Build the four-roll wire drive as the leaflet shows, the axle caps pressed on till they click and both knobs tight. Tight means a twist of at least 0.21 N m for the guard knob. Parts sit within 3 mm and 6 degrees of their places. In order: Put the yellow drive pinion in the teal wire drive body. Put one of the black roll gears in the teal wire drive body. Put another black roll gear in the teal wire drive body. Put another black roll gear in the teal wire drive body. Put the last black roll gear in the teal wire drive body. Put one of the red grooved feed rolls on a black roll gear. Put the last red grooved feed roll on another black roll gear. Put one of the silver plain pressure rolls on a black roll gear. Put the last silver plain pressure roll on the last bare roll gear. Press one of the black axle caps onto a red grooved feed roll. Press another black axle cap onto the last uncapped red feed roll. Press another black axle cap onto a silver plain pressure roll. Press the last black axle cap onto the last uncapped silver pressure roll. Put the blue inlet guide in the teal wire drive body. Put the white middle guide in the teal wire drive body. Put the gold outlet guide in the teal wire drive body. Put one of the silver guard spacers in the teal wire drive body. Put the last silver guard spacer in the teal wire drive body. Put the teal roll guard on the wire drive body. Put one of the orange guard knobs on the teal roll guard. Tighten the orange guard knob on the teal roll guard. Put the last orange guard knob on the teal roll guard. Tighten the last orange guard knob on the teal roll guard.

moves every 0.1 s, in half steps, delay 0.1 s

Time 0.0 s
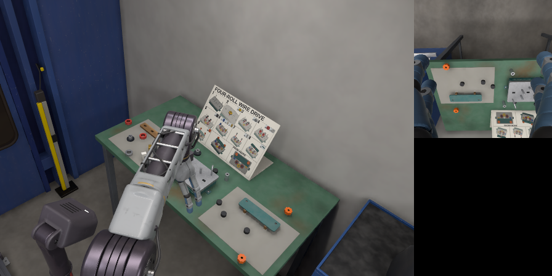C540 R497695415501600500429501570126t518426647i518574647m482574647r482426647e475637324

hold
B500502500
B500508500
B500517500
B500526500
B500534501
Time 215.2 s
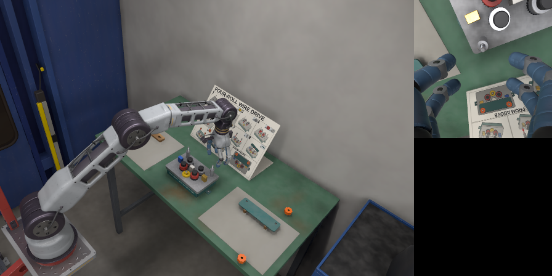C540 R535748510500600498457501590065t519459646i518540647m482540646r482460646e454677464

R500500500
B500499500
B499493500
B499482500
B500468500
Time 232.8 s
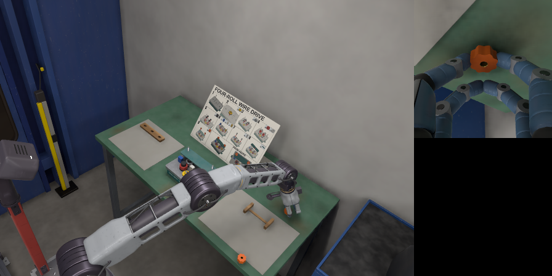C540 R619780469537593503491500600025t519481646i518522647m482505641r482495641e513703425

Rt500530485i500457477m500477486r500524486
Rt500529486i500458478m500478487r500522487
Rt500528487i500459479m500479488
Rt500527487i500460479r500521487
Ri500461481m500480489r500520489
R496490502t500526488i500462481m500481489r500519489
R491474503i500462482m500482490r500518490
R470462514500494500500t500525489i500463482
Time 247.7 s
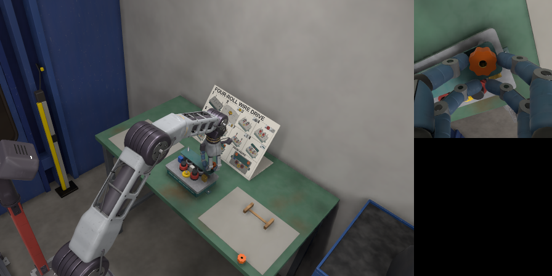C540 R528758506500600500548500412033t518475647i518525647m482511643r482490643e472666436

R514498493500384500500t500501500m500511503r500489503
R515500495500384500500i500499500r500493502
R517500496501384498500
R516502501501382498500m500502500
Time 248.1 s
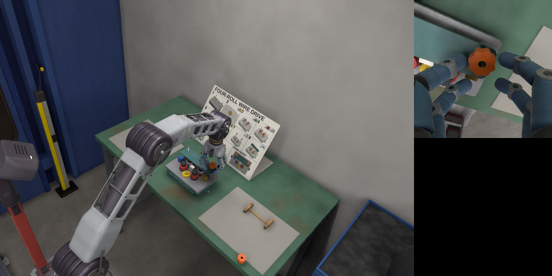C540 R531757504500600500597500475038t518473647i518527647m482524646r482476646e473667435

R517500504501382498500
R515500507500384500500
R512500510500384500500
R510500514500384500500
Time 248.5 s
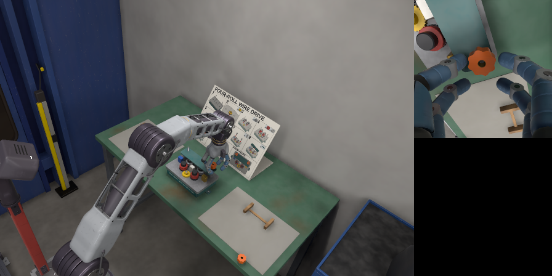C540 R534757504500600500583500555037t518474647i518527647m482526647r482475647e475668436

R507500514501384498500
R504500517501384498500
R501500517501382498500
R498500518500382500500
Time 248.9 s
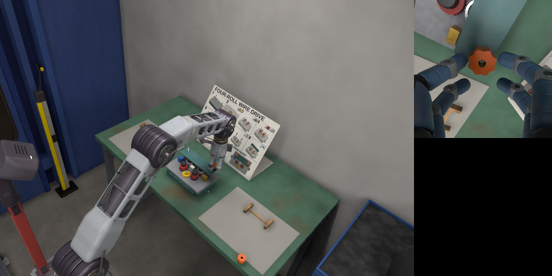C540 R536757507500600500516500599037t518474647i518527647m482526647r482475647e476671438

R495500516500384500500
R491502513500384500500
R488500511501384498500
R486500510501384498500
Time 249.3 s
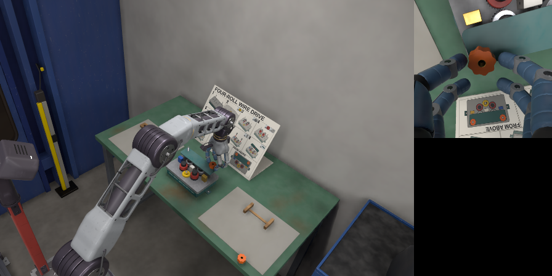C540 R535757511500600500438500578037t518474647i518527647m482526647r482475647e476673440

R484498506501384498500
R484500502500384500500
R484500499500384500500
R487502498500408500500
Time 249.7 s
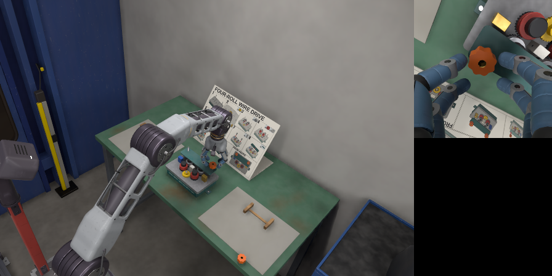C540 R532757512500600500400500507037t518474647i518527647m482526647r482475647e475672440

R494500498500452500500
hold
hold
hold
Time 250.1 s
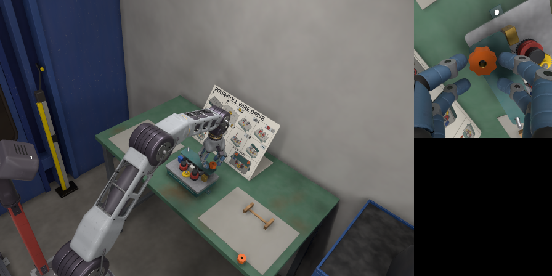C540 R530757512500600500406500466037t518474647i518527647m482526647r482475647e474671440

Rt500504500i500495500m500497500r500504500
Rt500505500i500494500m500495500r500505500
Rt500505500i500494500r500505500
Rt500505500i500495499m500495500r500505500
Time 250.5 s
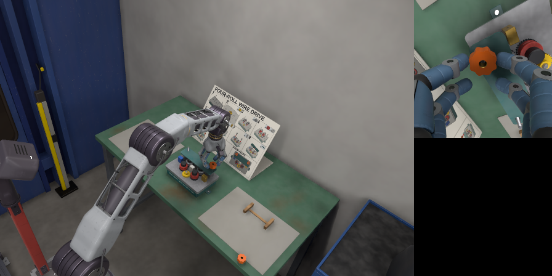C540 R530757512500600500406500466030t518477647i518523647m482523647r482478647e474671440

Rt500506498i500490497m500492498r500508498
Rt500518493i500473489m500477491r500524490
Rt500527487i500461479m500466482r500534481
Rt500523490i500466483m500476488r500524487
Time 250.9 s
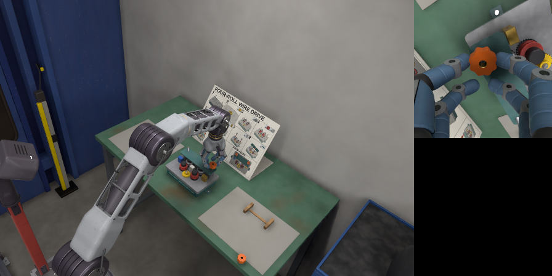C540 R530758512500600500406500466026t518479647i518521647m482508642r482493642e474671440

R500500500500508500500t500522491i500469486m500487494r500512494
R503498502500526500500t500518493i500473489m500492497r500508497
R508498503500554500500t500516494i500476491m500494498r500506498
R512500500500586500500t501514495i500478492m500496499r500504499
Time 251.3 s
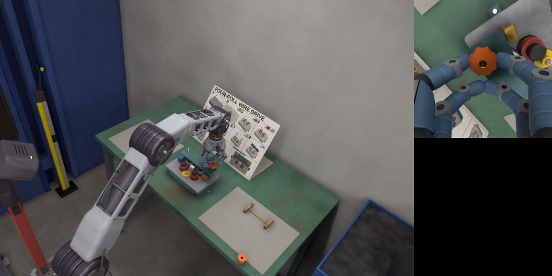C540 R531758512500600500402500478026t518479646i518521647m482506642r482495641e474671440

R514500500500608500500t501513496i500480493m500498499r500502499
R517500496499616502500t500512496i500482494m500499500r500501500
R516500494499616502500t500511497i500484495m500501501r500499501
R514500490500616500500t500510497i500486496m500502501r500498501
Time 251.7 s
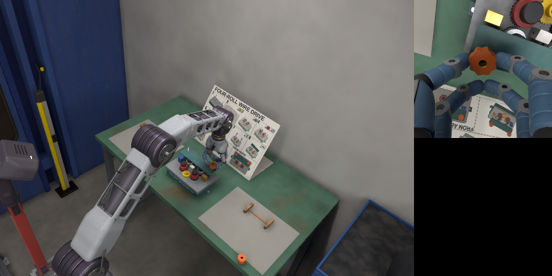C540 R534758512500600500414500551027t518479647i518521647m482507642r482494642e476673440

R510500488500618500500t500509497i500487496m500503501r500497501
R509500487499618502500t500508498i500488497m500504501r500496501
R505500484499616502500i500490497m500504501r500496501
R501500484500616500500t500508498
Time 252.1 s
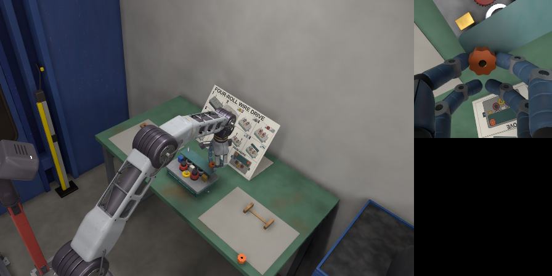C540 R536758509500600500479500598027t518478647i518521647m482511644r482491643e477672439

R499500483500618500500i500490497
R495500485499618502500t500509497i500489497m500499500r500501500
R493500486499616502500t500510497i500487496m500498499r500502500
R489500488500616500500m500497499r500503499
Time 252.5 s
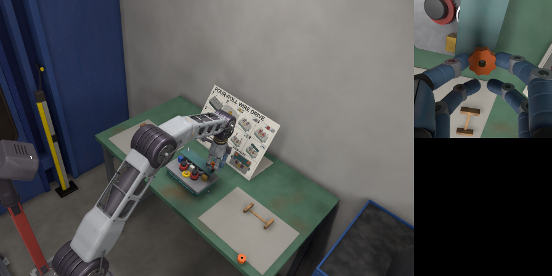C540 R535758506500600500558500581027t518478647i518521647m482512644r482489644e476670437

R487500491500616500500m500498499
R485500493500618500500i500488496m500500501r500500499
R483500496499618502500t500509497i500489497m500502501r500498501
R484500499499616502500i500490497
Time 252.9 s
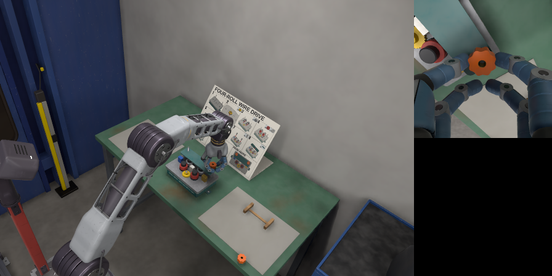C540 R532758504500600500599500512027t518478647i518521647m482511644r482491643e474667435

R483500504499616502500t500508497i500491497m500502500r500497501
R484500506500616500500r500498501
R486500510500618500500
R490500512500618500500t500510497i500487496m500498499r500503499
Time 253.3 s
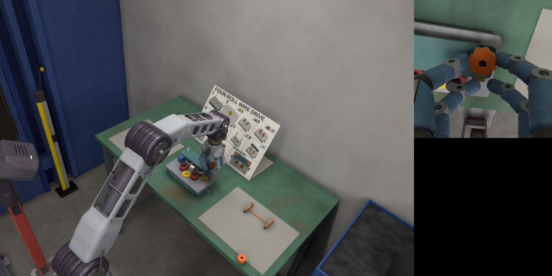C540 R529758505500600500576500435027t518478647i518521647m482513644r482488644e472666435

R493500515499616502500t500513495i500483494m500494497r500507497
R495500516499616502500t500514496i500482494m500493498r500508497
R497500515499618502500r500505498
R501500517500618500500t500513496m500498500
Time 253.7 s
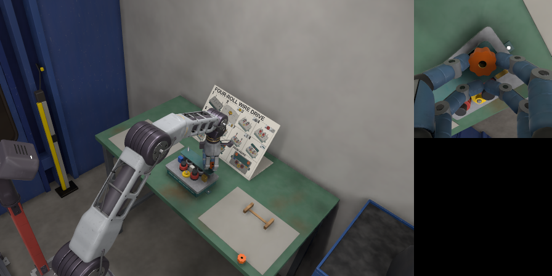C540 R527758508500600500504500400027t518478647i518521647m482508642r482494642e472667437

R503502514500592500500t500511496i500485495m500501500r500499500
R501500506500548500500t500509497i500488497m500504501r500496502
R499500502t500507498i500491498m500506502r500494502
Ri500492498r500494502
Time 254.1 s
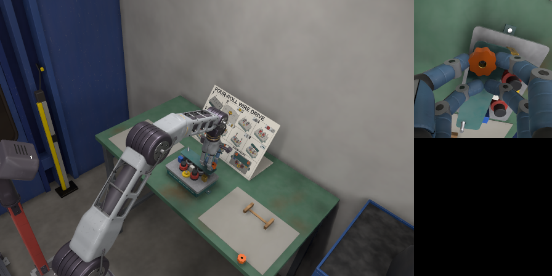C540 R528758510500600500453500412027t518478647i518521647m482510643r482492643e472669438

Ri500491497r500497501
R498500499500490500500t500504499i500495499m500499500r500501500
R498500496500474500500t500500499i500499500m500498499r500503499
R498500492500446500500t500499500i500501500r500502499
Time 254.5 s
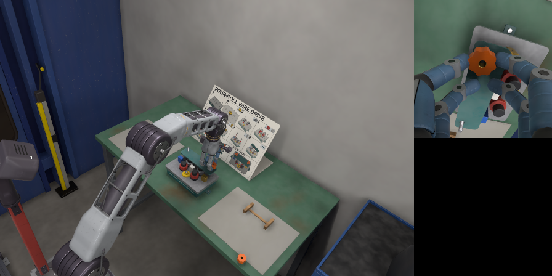C540 R528758510500600500457500410028t518478647i518522647m482513644r482489644e472669438

R499500487500414500500m500500499r500500499
R501500484500392500500t500499500i500501500m500501500r500499500
R504502483501384498500t500499500i500501500m500502500r500498500
R508502484501382498500t500495500i500504500m500506501r500494501
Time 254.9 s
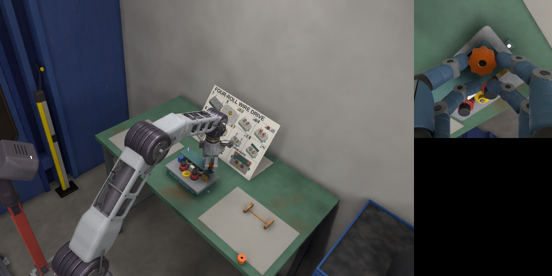C540 R527758507500600500518500402031t518476647i518523648m482512643r482490643e472667437

R510500485500382500500t500496500i500504499m500510502r500488502
R512500489500382500500t500498499i500502499m500511502r500488502
R514498493500382500500t500501499r500490502
R516500494501382498500m500505502
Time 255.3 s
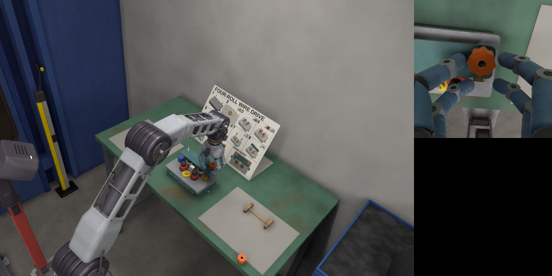C540 R529758504500600500585500448038t518473647i518526647m482522645r482479645e472666435

R517500496501382498500m500503501r500497501
R516500501500382500500
R517500506500382500500
R516500508500382500500r500499500
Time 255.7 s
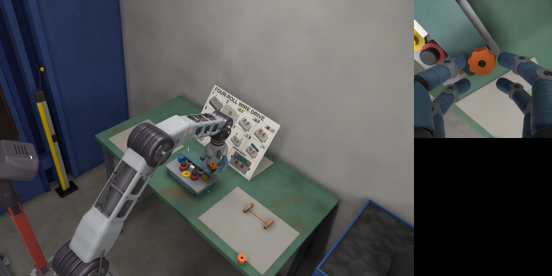C540 R533758504500600500596500529037t518473646i518526647m482525647r482475646e474667435

R512500510500382500500
R510500514501382498500
R506502516501384498500
R504500517500384500500
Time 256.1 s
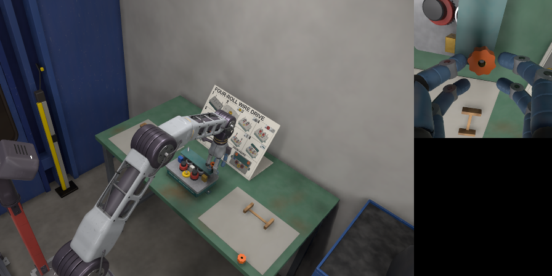C540 R535758506500600500543500591037t518473646i518526647m482526647r482474646e476670437

R501500517500382500500
R498500518501382498500
R495502516501382498500
R491500513500382500500
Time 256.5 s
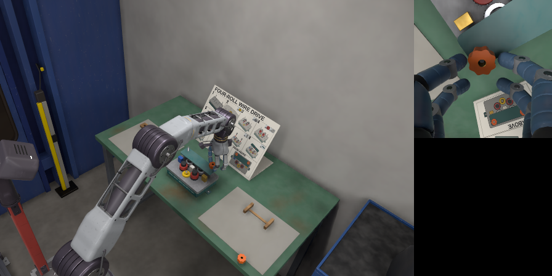C540 R535758510500600500462500592037t518473646i518526647m482526647r482474646e477672439

R488498511500382500500
R485500509501382498500
R482500505501384498500
R482500502500384500500
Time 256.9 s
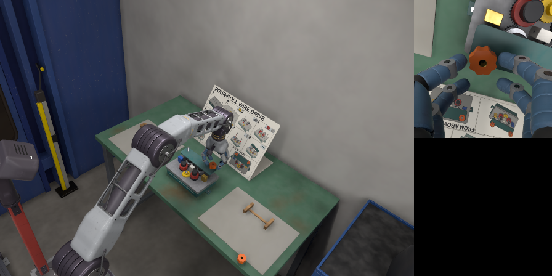C540 R533758512500600500406500533037t518473646i518526647m482526647r482474646e476673441

R484500499500382500500
R488500497500406500500
R492500497500452500500
hold
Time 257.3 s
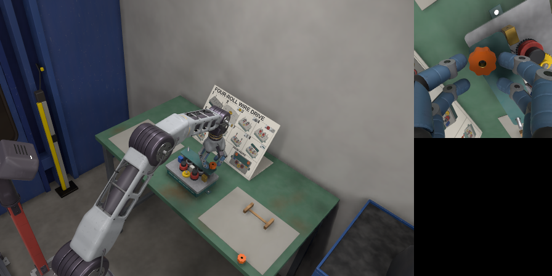C540 R530758512500600500407500463037t518473646i518526647m482526647r482474646e474671440

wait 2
Rt500503500i500496500m500497500r500503500
Rt500504500i500495500m500495500r500505500
Rt500504500i500495500
Rt500504500i500495500m500495500r500505500
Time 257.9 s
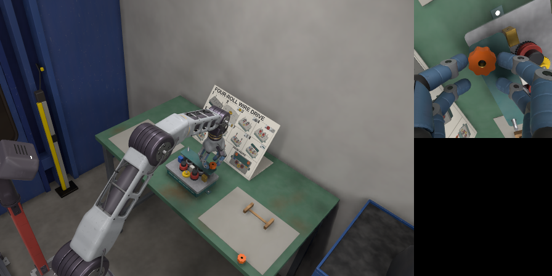C540 R530758512500600500408500461032t518476646i518524647m482524647r482476646e474671440

Rt500505499i500492498m500493498r500507498
Rt500517494i500474489m500476490r500523490
Rt500528487i500460478m500464479r500536480
Rt500529486i500459477m500468481r500532481
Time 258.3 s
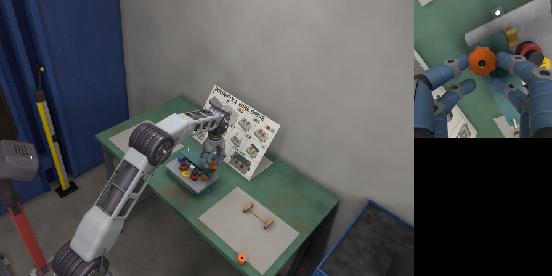C540 R530758512500600500408500462027t518478646i518521647m482514644r482486644e474671440

R502498501500508500500t500528487i500461479m500479488r500521489
R503498502500526500500t500525489i500464482m500483491r500517491
R508498503500554500500t500523490i500467484m500485493r500515493
R513498502500586500500t501521492i500469486m500487494r500513494
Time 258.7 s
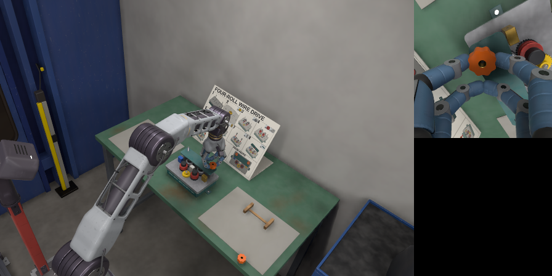C540 R530758512500600500405500469025t518479646i518520646m482505641r482495641e474671440

R517500499500608500500t501519493i500471488m500489495r500511495
R517500496500616500500t501518494i500473489m500490496r500509496
R516500494499618502500t500517494i500475490m500492497r500508497
R514500490499618502500t500516494i500476490m500493497r500506497
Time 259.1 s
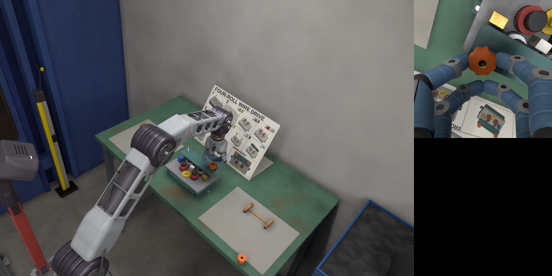C540 R533758512500600501407500537026t519479646i518521647m482506641r482494641e475673440

R510500488499618502500t500514495i500478492m500495498r500505498
R509500487500618500500t500513496i500480493m500497499r500503499
R505500484499618502500t500512496i500482494m500498499r500502499
R502500482499618502500t500511496i500483494m500499499r500501499
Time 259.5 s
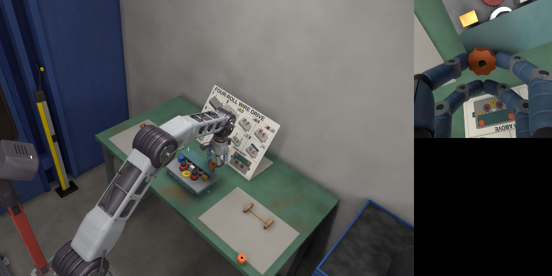C540 R535758510500600500466500594026t518478646i518521647m482506642r482494642e477672439

R499500483499618502500t500511497i500485495m500500499r500499500
R495500485500618500500t500510497m500501500
R493500486500618500500
R489500488500618500500t500511496m500499500r500501500
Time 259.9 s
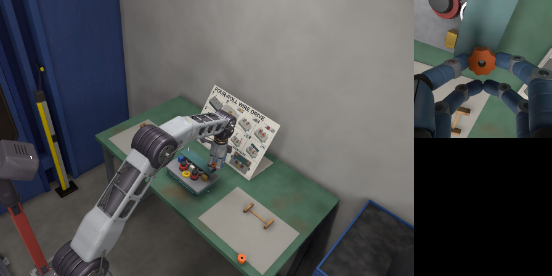C540 R535758506500600500547500588027t518478647i518520647m482507642r482492642e476670437

R487500491499618502500
R485500493499618502500
R483500496500618500500
R481500500500618500500t501512496i500485495m500498499r500502499
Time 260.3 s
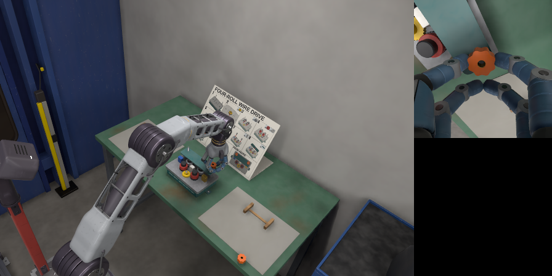C540 R533758504500600500597500524027t518478647i518520647m482507642r482492642e474668435

R483500504500618500500i500484495
R486500507499618502500
R486500510499616502500t500512496
R489500514500616500500
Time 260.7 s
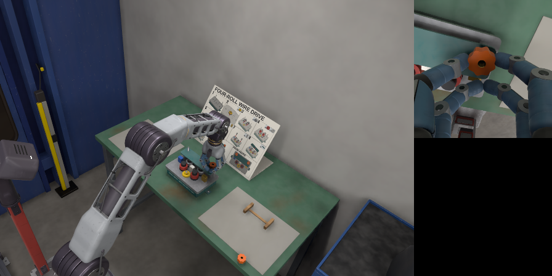C540 R529758504500600500583500444027t518478647i518521647m482507642r482493642e472666435

R492500516500618500500
R494500517500618500500
R498500518500618500500
R502500518500618500500
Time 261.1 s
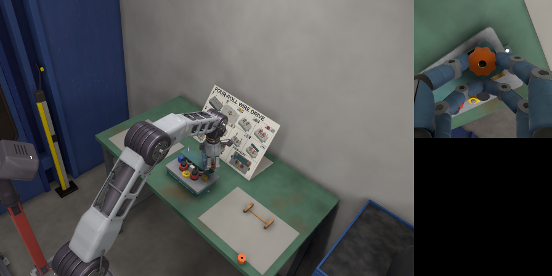C540 R527758507500600500515500401027t518478647i518521647m482507642r482493642e472667437

R503500514500594500500t501510497i500484495m500499500r500501500
R503500507500548500500
R501500503502514501500i500485495m500500501r500499500
Ri500486495m500501500r500499500
